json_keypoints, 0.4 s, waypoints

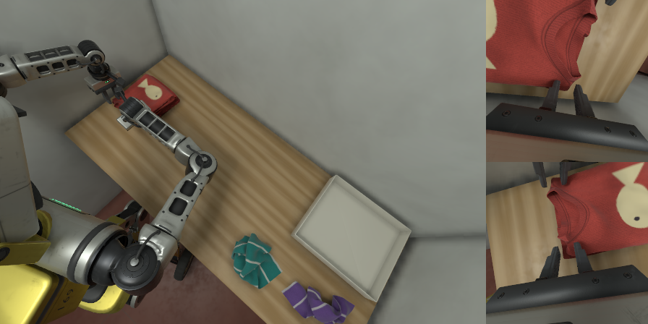R 470 133 858, 20 44 -88, 93 -36 3, 28. L 523 264 860, -16 5 -99, -93 33 17, 28. Base. Camera 163 -375 1653, 35 5 -94, 34 -94 8
{"right": {"points": [446.0, 80.3, 963.4, 447.3, 141.3, 857.4, 491.9, 124.3, 858.9]}, "left": {"points": [542.0, 257.5, 978.3, 500.6, 271.9, 864.1, 545.0, 256.3, 856.0]}, "base": [0.0, 0.0, 0.000]}

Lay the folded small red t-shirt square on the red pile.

{"right": {"points": [454.0, 76.2, 991.9, 455.4, 137.2, 885.9, 499.9, 120.2, 887.4]}, "left": {"points": [547.1, 253.4, 1008.1, 508.3, 267.6, 892.9, 552.8, 251.8, 885.9]}, "base": [-0.3, 0.0, 0.000]}
